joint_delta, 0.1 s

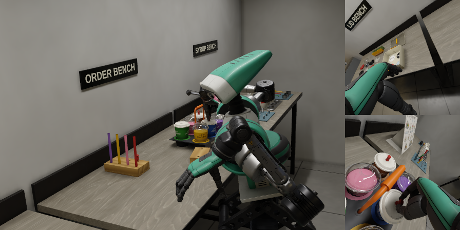R joints 84 129 -71 116 -116 92 -87, 218 -670 153, -2 -2 -100, -27 -96 3, 2, tips 15 34 124, 16 58 126, 7 44 71, -10 41 63, -21 40 56. L joints -44 46 114 121 103 -107 -11, 196 521 260, 0 0 -100, -100 0 0, 96, tips 15 12 123, 21 -106 124, 4 -106 125, -13 -107 122, -28 -104 102. Torso joints 175. Base. Camera 133 1493 751, 13 -96 -26, -99 -12 -5

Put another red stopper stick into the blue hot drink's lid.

R500500499500500499500501t499499500i500501500m500500500r500500500l500500500 L500500500500500500500500 B500500500
